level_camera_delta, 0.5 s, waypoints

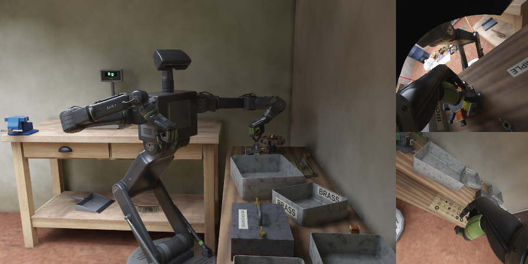R -129 347 1348, -1 100 1, 98 1 -21, 13, tips 15 27 124, 15 67 126, 7 43 74, -10 40 66, -21 39 60. L 303 438 1805, 0 100 0, 99 0 -10, 0, tips 15 -40 122, 17 -52 123, 6 -43 72, -10 -40 63, -21 -39 57. Base. Camera 562, 0 21 98, 100 2 0

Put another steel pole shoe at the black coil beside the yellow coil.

R500500500500500500501t501500500i500500500m500500500r500500500l499500500 L501503500500500500502t500506502i499493502m500500502r500500502l500500503 B500500500
